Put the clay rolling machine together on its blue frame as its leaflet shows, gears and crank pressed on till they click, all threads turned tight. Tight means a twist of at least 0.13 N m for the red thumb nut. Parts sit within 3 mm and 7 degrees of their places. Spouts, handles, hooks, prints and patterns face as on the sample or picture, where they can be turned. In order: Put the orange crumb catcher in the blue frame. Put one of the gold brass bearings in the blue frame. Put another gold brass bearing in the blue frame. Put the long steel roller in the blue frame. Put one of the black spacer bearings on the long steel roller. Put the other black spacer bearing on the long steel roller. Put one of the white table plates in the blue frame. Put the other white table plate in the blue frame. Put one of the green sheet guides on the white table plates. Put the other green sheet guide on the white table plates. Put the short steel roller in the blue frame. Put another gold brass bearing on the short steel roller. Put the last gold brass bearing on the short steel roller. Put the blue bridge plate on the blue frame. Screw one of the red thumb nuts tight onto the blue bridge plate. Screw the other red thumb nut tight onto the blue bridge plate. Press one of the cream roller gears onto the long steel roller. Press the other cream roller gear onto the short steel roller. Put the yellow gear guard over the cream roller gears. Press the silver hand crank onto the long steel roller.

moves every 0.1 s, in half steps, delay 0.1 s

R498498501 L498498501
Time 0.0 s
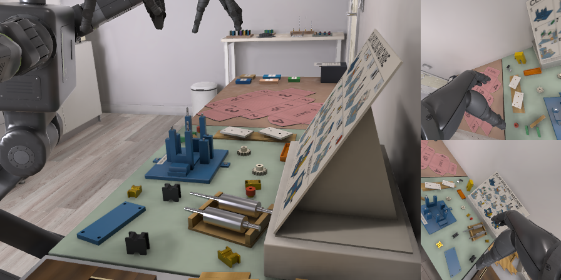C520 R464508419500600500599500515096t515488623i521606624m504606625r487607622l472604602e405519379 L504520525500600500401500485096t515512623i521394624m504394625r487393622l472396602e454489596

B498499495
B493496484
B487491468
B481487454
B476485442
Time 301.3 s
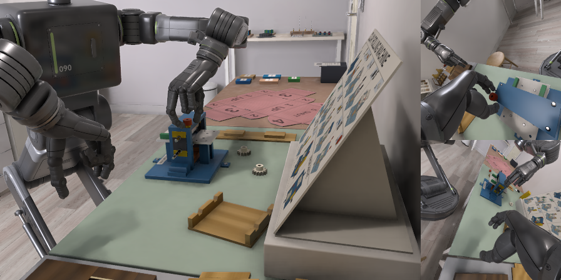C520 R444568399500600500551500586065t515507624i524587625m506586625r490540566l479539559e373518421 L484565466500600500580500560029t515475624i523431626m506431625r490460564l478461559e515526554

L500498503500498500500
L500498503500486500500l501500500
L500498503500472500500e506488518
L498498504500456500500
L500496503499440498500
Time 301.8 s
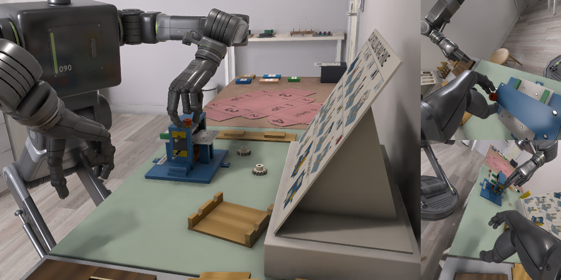C520 R444568399500600500551500586065t515507624i524587625m506586625r490540566l479539559e373518421 L484565466500600500566500575029t515475624i523431626m506431625r490460565l479461559e516523558

L500496503500428500500
L498498504500422500500
L497498502500418500500
L497498502498418501500
L498498501498418501500
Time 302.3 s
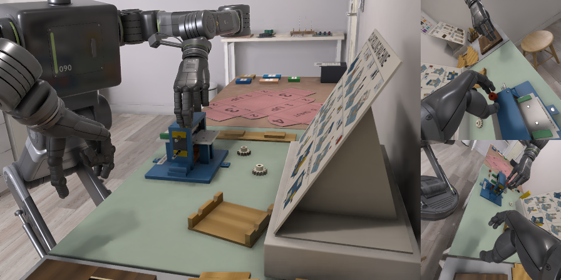C520 R444568399500600500551500586065t515507624i524587625m506586625r490540566l479539559e373518421 L484565467500600500500500600029t515475624i523431626m506431625r490460565l479461559e517517563

L498498501500418500500e490484462
L498496501500418500500
L498496501500420500500
L500498503500424500500
L500498503500434500500e476492440
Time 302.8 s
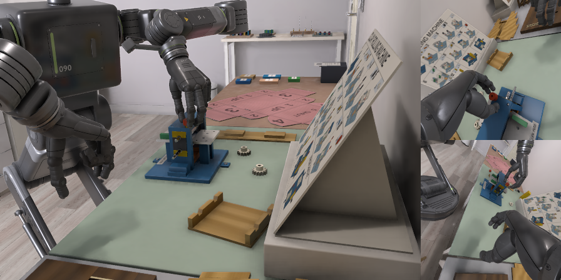C520 R444568399500600500551500586065t515507624i524587625m506586625r490540566l479539559e373519421 L484565467500600500432500573029t515475624i523431626m506431625r490460565l479461559e514515550

L500498503502450499500
L500498503502464499500
L500498503500482500500
hold
L500498503
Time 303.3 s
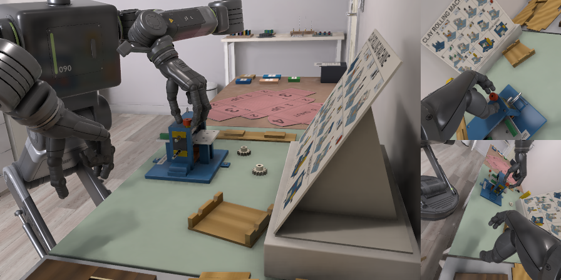C520 R444568399500600500551500586065t515507624i524587625m506586625r490540566l479539559e373519420 L484565467500600500414500551029t515475624i523431626m506431625r490460565l479461559e511514543

hold
Lt500497500i500504500m500502500
Lt500495500i500506500m500505500
Li500506500
Lt500496500i500506500m500505500
Lt500496500i500506500m500505500
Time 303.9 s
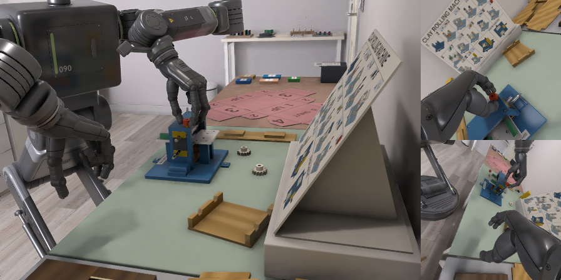C520 R444568399500600500551500586065t515507624i524587625m506586625r490540566l479539559e373519420 L484565467500600500414500552019t515470624i524437626m506436625r490460565l479461559e511514543

Lt500496500i500501499m500505500
Lt500498500m500505500
Lt500501500i500500499m500505500
Lt500494498i499506499m500502499
Lt501483494i499511497m500506496r500499498l500500498
Lt502479492i498513496m500508495r500500497
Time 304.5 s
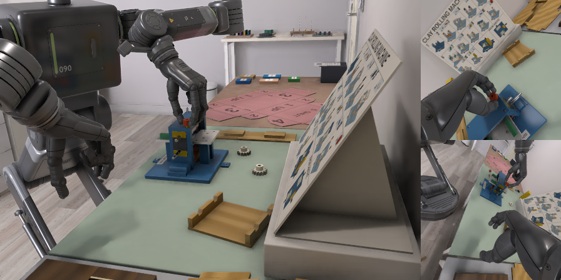C520 R444568399500600500551500586065t515507624i524587625m506586625r490540566l479539559e373519420 L484565467500600500414500552014t515468624i524438626m506441626r490460565l479461559e511514543

Lt502480493l501500497
Lr500500497
Lr500500497l501499498
Lt502480493i498512496m499508496l500500498
L500498503500506500500t502479492i498513496m499509496r500500497l500500498
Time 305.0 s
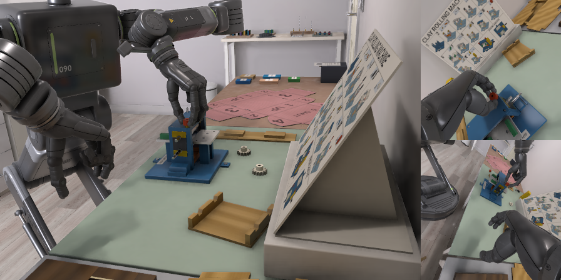C520 R444568399500600500551500586065t515507624i524587625m506586625r490540566l479539559e373519420 L484565467500600500414500552012t515467624i524439625m506441624r490460561l479460555e511514543

L500498503500536500500t502478492l500500498
L501498502500570500500r500499497l500499498e524498560
L501498502500584500500t502475490i497515494m500509495l500499498
L498498501498588501500t500473489i496516494m500509496l500499498
L498498501498588501500i496517493r500499499
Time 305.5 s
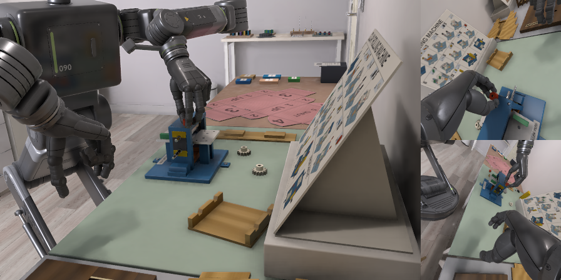C520 R444568399500600500551500586065t515507624i524587625m506586625r490540566l479539559e373518421 L485565467500600501458500591010t520466624i525438626m505444623r490459557l478459552e516515557

L499496498498582501500t497475489m500507497l500499499
L496496498497552500500t494476490i497519493r500498499
L494496499497520500500t491476490m501503498
hold
Lt489476489i498520492
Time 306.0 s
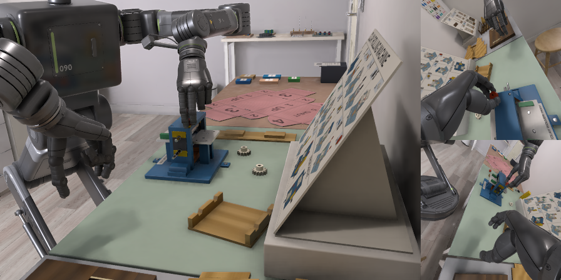C520 R444568399500600500551500586065t515507624i524587625m506586625r490540566l479539559e373518421 L485566467500600499496501600008t524465623i523437626m506447623r490458556l478458551e517517563

Lt495482494i499516495m500501499
Lt496494498i500505498
Lt500501500i500499500m500499500
Lt499501500m500498500
Lt499502500i499498500m500497500
Lt498502500i499498500m500496500
Lt497506500i499495500m500490501r500501501l500501501
Lt494508500i501495499m501484502r500503503l500500503
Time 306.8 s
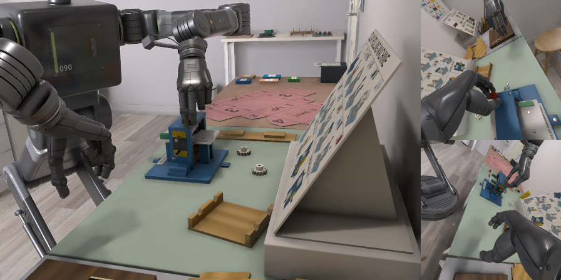C520 R444568399500600500551500586065t515507624i524587625m506586625r490540566l479539559e373518421 L485566467500600499496501600015t524469624i522433626m505445622r490458556l478458551e517517563

Lt493506501i501497500m501481503r500502506l501502505
L498498501502500499500t494503501i501500500m501489502l500501503
Lt496501501i501501500m501498501r500500503l501502505
Lt498500500m500503500r500500502
Lr500500502
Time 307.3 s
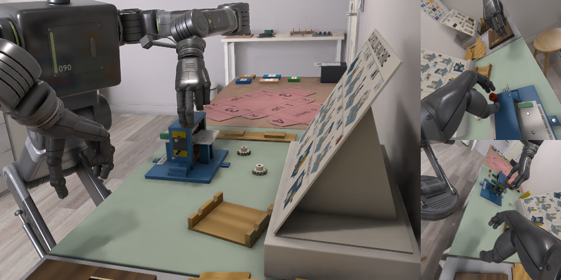C520 R444568399500600500551500586065t515507624i524587625m506586625r490540566l479539559e373518421 L484565466500600500497500600030t516475625i524431626m506429625r491460562l479461558e517517563

Lt499500500r500500502
Lr500500502l500500501
L500498503500498500500
L500498503500488500500r500500502
L500498503500474500500e497490490
L497498502500456500500
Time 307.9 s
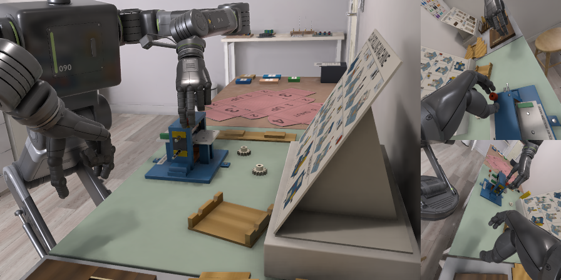C520 R444568399500600500551500586065t515507624i524587625m506586625r490540566l479539559e373518421 L485565467500600500490500600029t515475625i524431626m506431625r491460566l479461560e517516562

L497498502500442500500
L498498501500430500500
L498498501500424500500e483488442
L498496501500428500500
L500496503502438499500
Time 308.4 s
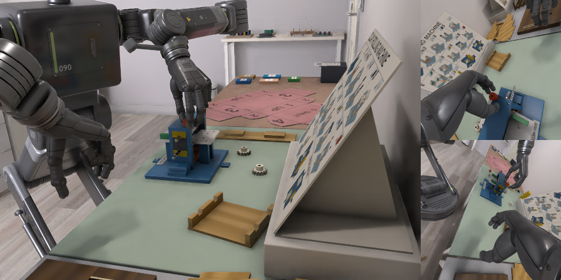C520 R444569399500600500551500586065t515507624i524587625m506586625r490540566l479539559e373519421 L484566467499600500436500577029t515475625i524431626m506431625r491460566l479461560e514514550

L500496503502452499500
L498498504500468500500
L500498503500482500500
hold
hold
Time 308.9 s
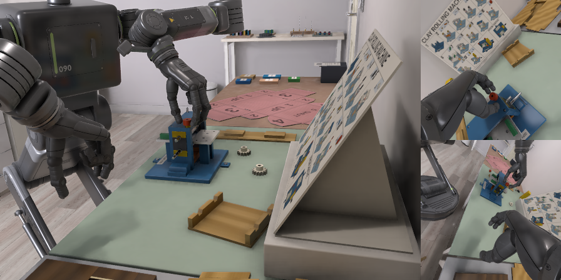C520 R444568399500600500551500586065t515507624i524587625m506586625r490540566l479539559e373518421 L484565467500600500414500551029t515475625i524431626m506431625r491460566l479461560e511514543

hold
Lt500494500i500506500m500504501
hold
Lt500494500i500506500m500505500
Lt500495500i500506500m500506500
Lt500495500i500506500m500506500
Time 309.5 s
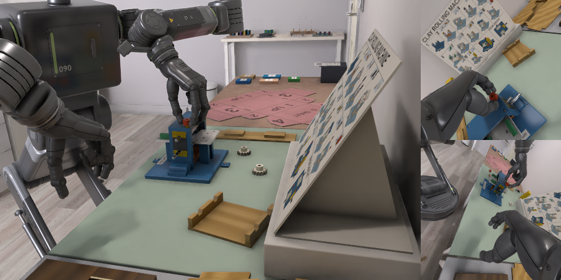C520 R444568399500600500551500586065t515507624i524587625m506586625r490540566l479539559e373519421 L484565467500600500414500551018t515469625i524437626m506436626r491460566l479461560e511514543

Lt500499500i500501500m500506500
L500500503499508498500t500500499m500506499
L500500503500538500500t500491497i499507498m500503498
L500500503500570500500t501480494i498512496m500507496r500500498l500500498e525498561
L500498503498584501500t502472490i497516495m500511494r500500497l501500497
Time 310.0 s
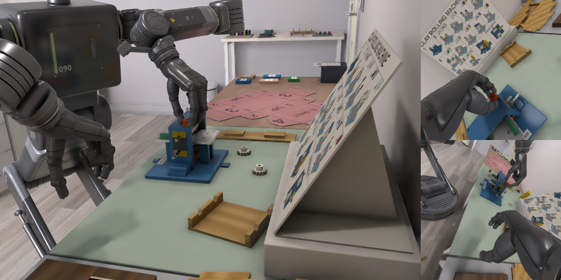C520 R444569399500600500551500586065t515507624i524587625m506586625r490540566l479539559e373518421 L484565467500600501426500567013t516468625i524439626m506441625r491460566l479461560e513514550

L500496503498586501500t501477492i497513495m500508496
L500498500500588500500t500479492i497515495m500507497r500500497l501499497
L499498498500584500500t497477491i497517494m499507497r500500497
L496496498497552500500t494474489i497519493l500500498
L494496499497520500500t492472488i497521492m500505497r499500497l500500498
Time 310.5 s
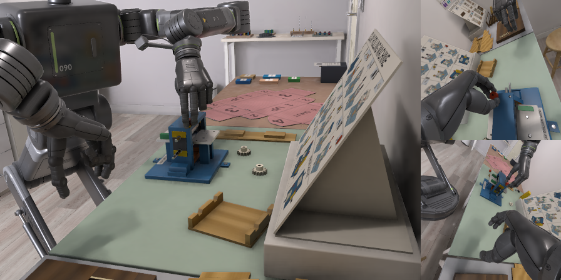C520 R444569399500600500551500586065t515507624i524587625m506586625r490540566l479539559e373518421 L485566467500600501493499600008t523466624i524438626m505447623r491460561l479460555e517517563

Lm501503498l500500498
Lt490473488r500499497l500499498
Lt496480492i497516494
Lt497493498i498505499m500501500r500500501l501500500
Lt500501500i499499500m499500500l500501501
Lt499501500i500499500m499498500
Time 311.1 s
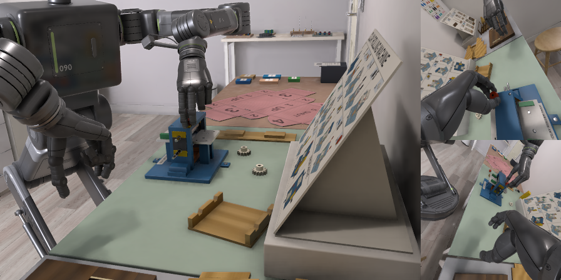C520 R444568399500600500551500586065t515507624i524587625m506586625r490540566l479539559e373518421 L485565467500600500496500600009t525466624i524437627m506447623r490460559l479460553e517517563

Lt498502500i500498500m500497500
Lt498502500i500498500m500496500
Lt497505500i500495500m501491501r500500501l501500501
Lt494509500i500494499m501485501r500500503l500500503
Lt494506500i500496499m502485501r500499503l500500503
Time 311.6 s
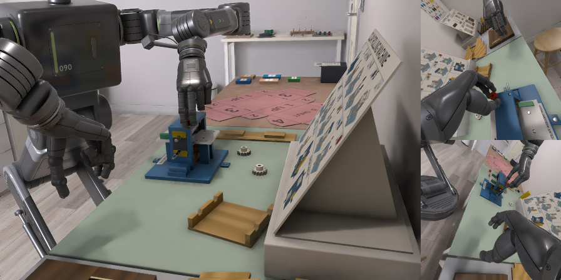C520 R444568399500600500551500586065t515507624i524587625m506586625r490540566l479539559e373518421 L484565466500600500497500600019t522471624i524433627m505440624r490460560l479461554e517517563

Lt495503500i500499499m501491501r500499503l500500503
Lt497500500m500498501r500499503
Lt498500500m500502501r500500502l500500502
Lr500500502
Lt499500500
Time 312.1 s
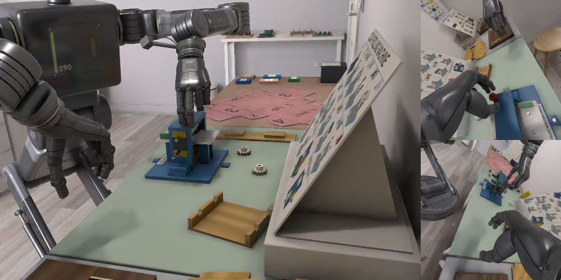C520 R444568399500600500551500586065t515507624i524587625m506586625r490540566l479539559e373518421 L484565466500600500497500600030t516475624i524431626m506430625r490459565l478461558e517517563

Ll501500501
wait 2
L500498503500488500500
L500498503500472500500e498490491
L498498504500456500500
L498498504500442500500
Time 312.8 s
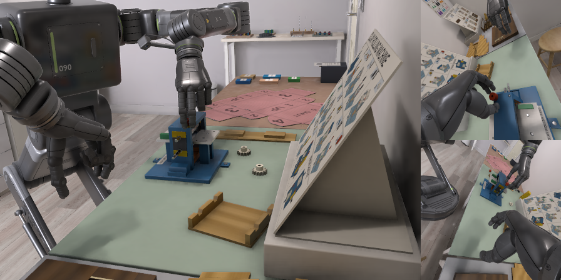C520 R444568399500600500551500586065t515507624i524587625m506586625r490540566l479539559e373518421 L484565467500600500483500598030t515475624i524431626m506431626r490459566l479461559e517515561

L497498502500430500500i499501500
L498498501500426500500e481490441
L498498501500428500500
L498496501500436500500
L498496501500452500500
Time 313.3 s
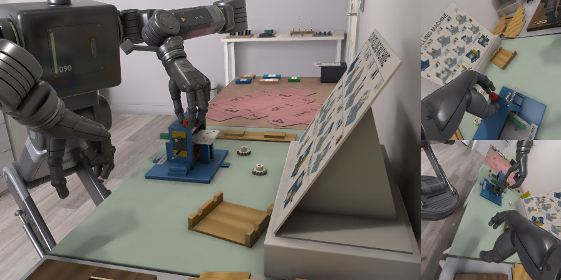C520 R444569399500600500551500586065t515507624i524587625m506586625r490540566l479539559e373519420 L484565467500600500427500568029t515475624i523431625m506431626r490459566l479461559e512514547

L500498503500468500500
L500498503500484500500
L500498503500494500500
hold
hold
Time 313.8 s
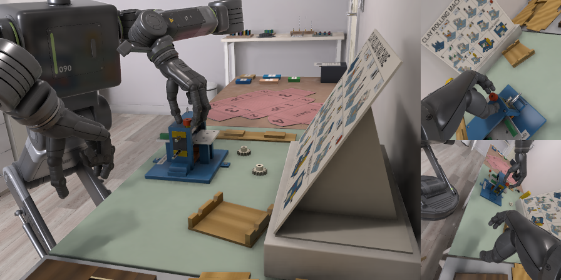C520 R444568399500600500551500586065t515507624i524587625m506586625r490540566l479539559e373519420 L484565467500600500414500551029t515475624i523431625m506431626r490459566l479461559e511514543

Lt500497500i500503500m500503500
Lt500495500i500505500m500506500
Lt500495500i500505500
Lt500495500i500505500m500506500
Lt500496500i500505500m500506500
